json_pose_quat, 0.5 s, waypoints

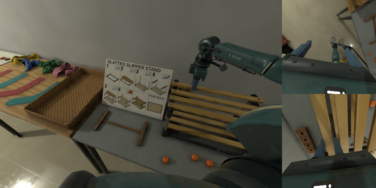R 428 -493 1020, 0 0 -100, -72 70 0, 27. L 399 318 1144, 0 0 -100, 0 -100 0, 110. Base. Camera 105 -36 1407, 67 -32 -67, -43 -90 0
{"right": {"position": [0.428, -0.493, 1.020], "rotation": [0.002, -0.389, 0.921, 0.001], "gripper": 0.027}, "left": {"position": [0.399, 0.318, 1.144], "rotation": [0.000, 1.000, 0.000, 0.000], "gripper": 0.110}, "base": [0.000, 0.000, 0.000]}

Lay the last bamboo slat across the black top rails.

{"right": {"position": [0.428, -0.493, 1.007], "rotation": [0.001, -0.388, 0.922, 0.000], "gripper": 0.016}}
